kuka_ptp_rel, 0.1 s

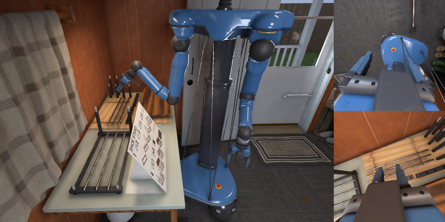R joints 76 1 137 -1 -97 -2, 180 -634 1018, 14 -64 -76, -97 -25 3, 36. L joints 6 -32 115 0 -83 0, 232 231 712, 0 0 -100, 10 -100 0, 94. Torso joints 675. Base. Camera 1154 204 1549, -78 -37 -50, -43 90 -1

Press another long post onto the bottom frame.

R: PTP_REL {A1 0.87, A2 0.79, A3 -0.99, A4 -0.78, A5 0.19, A6 0.74}
